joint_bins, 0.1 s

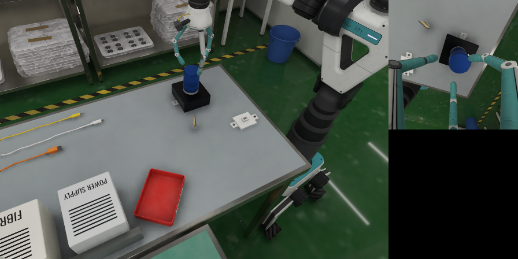R joints 120 72 -95 131 108 -99 169, 451 -307 178, 0 1 -100, -32 -95 -1, 74, tips 0 -44 199, 37 22 199, -37 22 199. Torso joints 265. Base. Camera 900 269 729, -40 -49 -78, -81 58 5

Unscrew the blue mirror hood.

128 128 127 127 128 128 129 108 128 128 128 128 128 128 128 128 128 128 128 128 128
